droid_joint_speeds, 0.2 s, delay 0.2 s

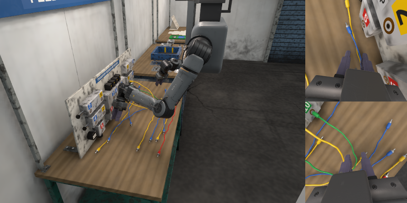R joints -13 34 -23 133 -16 -100 93, 343 -261 163, 33 -32 -89, -69 -72 1, 26. L joints 24 18 -42 86 4 -98 93, 540 215 108, 22 43 -87, 88 -47 -1, 29. Torso joints 591. Base. Camera 37 1250 871, 20 -85 -49, -97 -22 -2

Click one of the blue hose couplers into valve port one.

[0.11, 0.25, -0.37, -0.18, -0.10, 0.19, 0.58, 0.72, 0.02, -0.02, 0.01, -0.34, 0.07, 0.24, 0.06, 0.69, 0.000, 0.000, 0.000, 0.00]
